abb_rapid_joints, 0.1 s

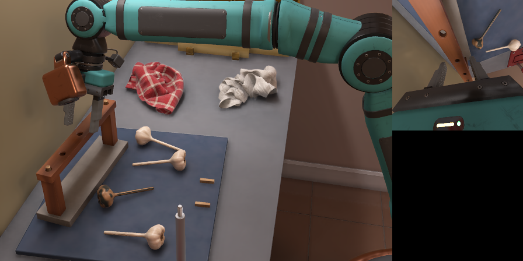R joints -20 19 75 21 82 -79, 788 353 167, -5 36 -93, -99 -13 1, 55. Camera 75 994 822, 44 -68 -59, -83 -55 0
MoveAbsJ [-20.3,18.7,74.7,20.9,82.3,-79.4], vmax, fine, tool0;
g_MoveTo 54.8;

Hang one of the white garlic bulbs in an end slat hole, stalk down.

MoveAbsJ [-20.6,13.2,80.2,16.1,75.2,-57.7], vmax, fine, tool0;
g_MoveTo 66.8;
